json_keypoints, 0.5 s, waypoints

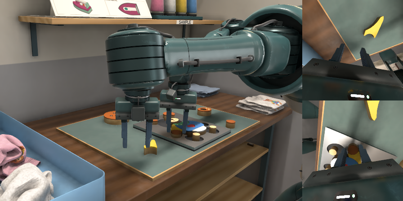R 363 120 51, 0 0 -100, 81 59 0, 38. L 345 317 68, 0 0 -100, -65 -76 0, 50. Base. Camera -184 841 401, 65 -71 -28, -73 -68 3
{"right": {"points": [362.7, 119.5, 170.8, 339.6, 103.0, 50.7, 386.3, 136.9, 50.9]}, "left": {"points": [344.4, 317.1, 188.2, 322.2, 290.5, 68.2, 367.4, 343.4, 68.3]}, "base": [0.0, 0.0, 0.000]}

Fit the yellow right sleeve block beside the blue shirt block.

{"right": {"points": [429.5, 48.7, 183.9, 413.9, 7.6, 63.7, 445.4, 91.2, 64.2]}, "left": {"points": [343.5, 267.1, 187.5, 321.4, 240.6, 67.5, 366.6, 293.5, 67.6]}, "base": [-0.2, -0.1, 0.000]}
